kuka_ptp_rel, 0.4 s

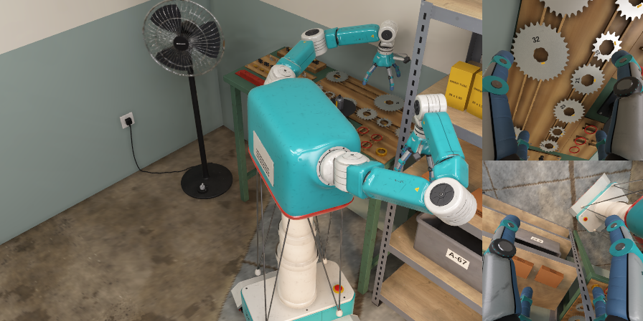R joints 86 93 -41 137 -50 103 163, 254 -298 260, 0 0 -100, 0 100 0, 126, tips 0 -73 123, 72 0 123, 0 72 123, -72 0 123. L joints 74 62 -53 85 -90 103 -52, 518 336 146, -1 0 -100, 0 -100 0, 126, tips 0 79 120, 79 0 119, 0 -79 120, -78 0 120. Torso joints 413. Base. Camera -532 -1231 1263, 20 74 -64, 95 -31 -7

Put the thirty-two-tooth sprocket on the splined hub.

R: PTP_REL {A1 0.08, A2 -0.07, A3 0.01, A4 0.04, A5 0.05, A6 0.02, A7 0.13}
L: PTP_REL {A1 -1.50, A2 -8.49, A3 -4.21, A4 -16.52, A5 -5.87, A6 -7.33, A7 -19.44}
